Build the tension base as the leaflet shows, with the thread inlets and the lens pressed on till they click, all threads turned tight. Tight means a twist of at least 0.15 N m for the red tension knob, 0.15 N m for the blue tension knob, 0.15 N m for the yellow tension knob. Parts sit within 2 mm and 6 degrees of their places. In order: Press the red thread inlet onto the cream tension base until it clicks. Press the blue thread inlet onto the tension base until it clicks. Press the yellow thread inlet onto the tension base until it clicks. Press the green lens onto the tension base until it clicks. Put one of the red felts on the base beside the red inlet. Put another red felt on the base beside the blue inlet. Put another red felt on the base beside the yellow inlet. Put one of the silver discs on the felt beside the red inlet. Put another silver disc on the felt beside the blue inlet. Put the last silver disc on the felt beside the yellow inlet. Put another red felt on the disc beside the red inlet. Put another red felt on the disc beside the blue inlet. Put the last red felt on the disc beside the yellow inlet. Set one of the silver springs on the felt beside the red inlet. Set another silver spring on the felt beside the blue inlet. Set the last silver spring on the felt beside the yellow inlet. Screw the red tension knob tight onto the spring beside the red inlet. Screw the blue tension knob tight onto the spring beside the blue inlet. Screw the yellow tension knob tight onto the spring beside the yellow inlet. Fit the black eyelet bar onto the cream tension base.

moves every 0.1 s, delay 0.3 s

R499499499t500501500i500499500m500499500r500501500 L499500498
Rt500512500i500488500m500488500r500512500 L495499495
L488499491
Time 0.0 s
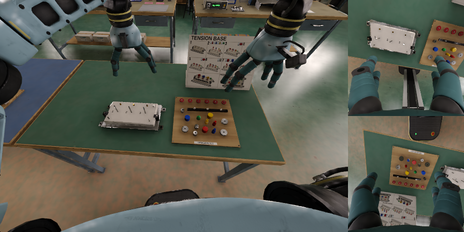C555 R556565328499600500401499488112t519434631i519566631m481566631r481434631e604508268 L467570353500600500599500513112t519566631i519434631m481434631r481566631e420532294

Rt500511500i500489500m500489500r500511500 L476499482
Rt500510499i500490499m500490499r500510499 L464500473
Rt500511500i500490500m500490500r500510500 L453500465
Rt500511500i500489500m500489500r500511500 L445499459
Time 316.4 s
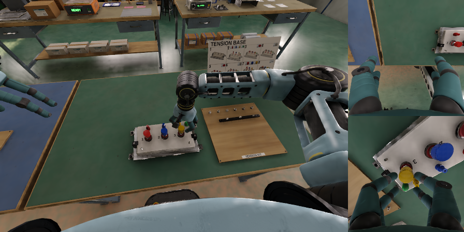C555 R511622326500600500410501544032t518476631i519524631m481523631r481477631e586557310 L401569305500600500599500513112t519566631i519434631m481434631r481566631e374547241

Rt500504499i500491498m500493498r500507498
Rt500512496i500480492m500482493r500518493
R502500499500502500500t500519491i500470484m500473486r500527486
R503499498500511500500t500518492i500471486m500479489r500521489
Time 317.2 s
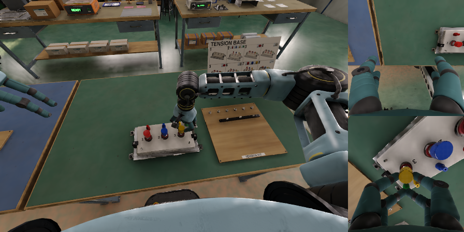C555 R512622326500600500414501551020t518482630i519519631m481505626r481495626e586557310 L401569305500600500599500513112t519566631i519434631m481434631r481566631e374547241

R505499489500567501500i500478491m500493497r500507497
R503499489500568500500t500512496i500480493m500495498r500506498e505502498
R501499489500568500500i500482493m500496498r500504498e502501499
R498499489500568500500t500511497i500483494m500497499e500502500
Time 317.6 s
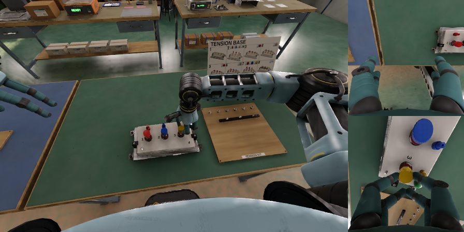C555 R513622323500600500463500593020t518482630i519518631m481506626r481494627e588558309 L401569305500600500599500513112t519566631i519434631m481434631r481566631e374547242

R496499490500568500500t500510497i500484494m500498499r500502499e498503501
R494500491500568500500i500486495m500499499r500501499e496504502
R493500493500568500500t501509498m500499500r500501500e494503503
R491500495500568500500i500487496m500499500r500500501
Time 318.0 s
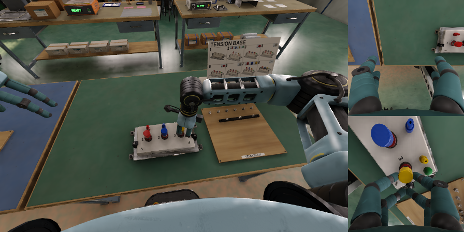C555 R513623320500600500544500590021t518481631i519518631m481506627r481494627e589560309 L401569305500600500599500513112t519566631i519434631m481434631r481566631e374547242

R491499497500568500500
R490500499500568500500t500508497i500488496m500501500
R490500501500568500500t500507498i500490497m500502501r500498500
R491500504501568500500t500505499i500493498m500504502r500496501
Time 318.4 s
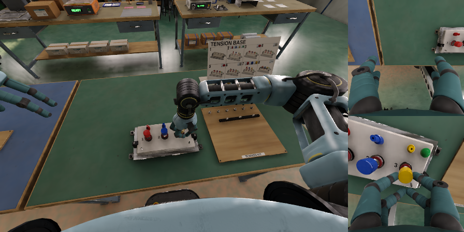C555 R510622317500600500596500529021t518481631i519519631m481507627r481493628e587560310 L401569305500600500599500513112t519566631i519434631m481434631r481566631e374547242

R492500506501569500500m500505502r500495501
R494500508500568500500i500493498
R495500509500568500500t500504499
R498500510500568500500e496503501
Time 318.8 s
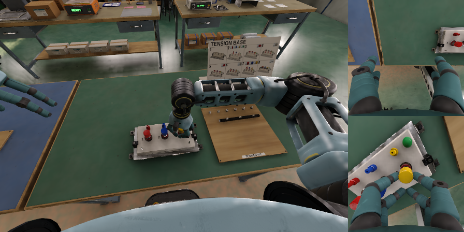C555 R507622318500600500586500449022t518481631i519519632m481509629r481490629e584562311 L401569305500600500599500513112t519566631i519434631m481434631r481566631e374547242

R500500511500568500500e496501501
R502500511500568500500t501505498i500492497m500500499
R504500510500568500500i500491497m500499499r500501500
R506500509500568500500i500490497
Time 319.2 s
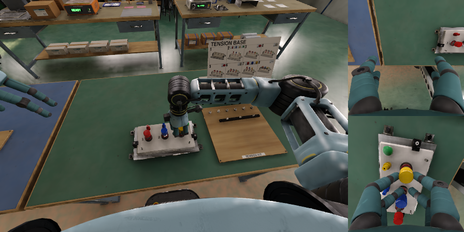C555 R505622321500600500520500402022t518481631i519520632m481513630r481488629e581564312 L401569305500600500599500512112t519566631i519434631m481434631r481566631e374547242

R508500508500566500500t500507498i500486496m500496499r500504499
R508500506500557500500t500509497i500484494m500493497r500507497
R508500504500545500500
R505500502500528500500t500508498i500485495m500497499r500503499
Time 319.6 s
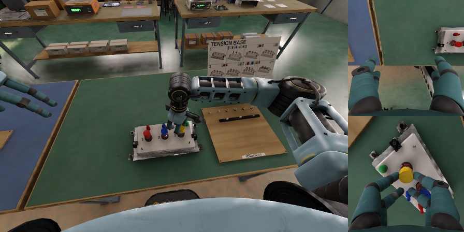C555 R505622324500600500441500419022t519482631i519520632m481512629r481488629e581566311 L401569305500600500599500513112t519566631i519434631m481434631r481566631e374547241

Rt500507498i500486495m500500501r500500501
Rt500506498i500487496m500501501r500499501
Ri500488496m500502500r500498500
Rt500504499i500490497m500503501r500497501
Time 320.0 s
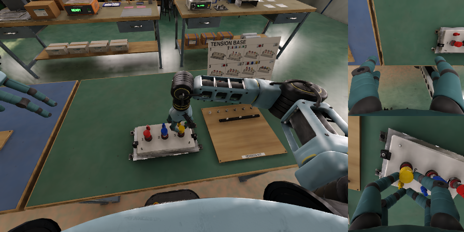C555 R507623326500600500409500458021t518482631i519520631m481507627r481493627e583567311 L401569305500600500599500513112t519566631i519434631m481434631r481566631e374547242

Rt500503499i500493498
R501499499500499500500t500501499i500498499m500500501r500500501
R501500499500497500500t500499500i500501500m500499500r500501500
R500500499500492500500t500497500i500503500m500501500r500499500
R499499498501486500500t500495500i500505500m500504500r500496500
R498499496501474500500t500494500i500505499m500511501r500489501
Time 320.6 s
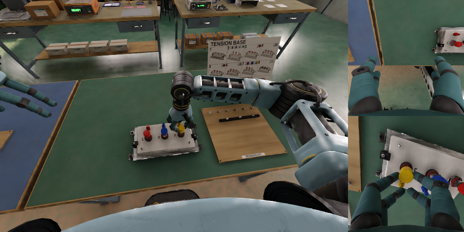C555 R507623326500600500409500459023t518481631i519520631m481510629r481490629e583567311 L401569305500600500599500513112t519566631i519434631m481434631r481566631e374547242

R497499495500461500500t500497500i500502500m500511502r500488502
R496500492500447500500m500510502r500490502
R495500491500438500500i500499500r500494501
R496499489500432500500i500499500m500504501
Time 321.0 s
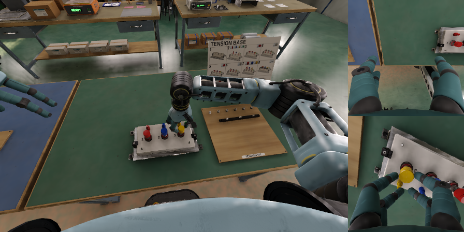C555 R506622326500600500417500445032t518477631i519525631m481513629r481487629e582567311 L401569305500600500599500513112t519566631i519434631m481434631r481566631e374547241

R499499489500430500500r500498500e498492502
R502499488500430500500
R504499488500430500500
R506499489500429500500
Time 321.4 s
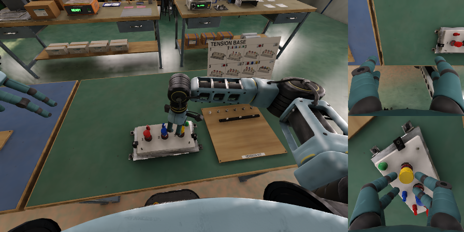C555 R505622323500600500473500404033t518475631i519525631m481523631r481477631e581566311 L401569305500600500599500513112t519566631i519434631m481434631r481566631e374547241

R508500490500429500500
R510500492500429500500
R511499494500430500500
R512499497500430500500
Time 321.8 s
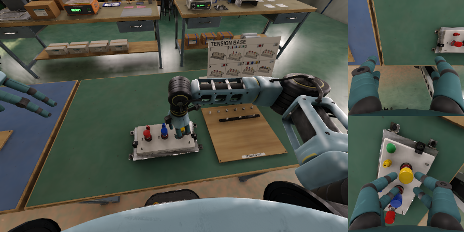C555 R505622319500600500555500417033t518475631i519525631m481524631r481476631e582563311 L401569305500600500599500513112t519566631i519434631m481434631r481566631e374547242

R512500499499429500500
R512500502499429500500e509492497
R511500504500429500500
R510499506500429501500
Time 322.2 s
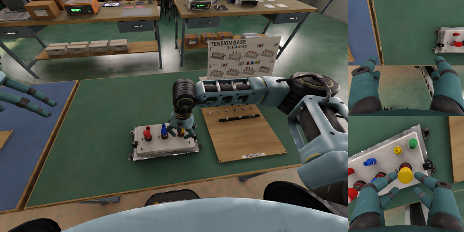C555 R509622317500600501599500488033t518475631i519525631m481524631r481476631e585562310 L401569305500600500599500513112t519566631i519434631m481434631r481566631e374547242

R508499507500429501500
R506499509500430500500
R505500510500430500500
R502500510500429500500
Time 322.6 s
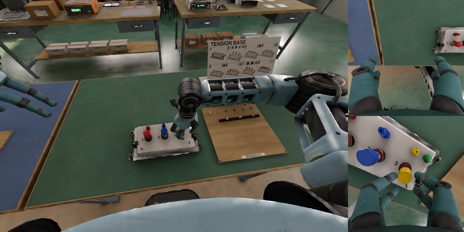C555 R512622318500600500573500568033t518475631i519525631m481524631r481476631e588560309 L401569305500600500599500513112t519566631i519434631m481434631r481566631e374547242

R500500510500429500500
R497500509500429500500e495496503
R495500509500431500500e493493504
R495499506500441500500e491496504
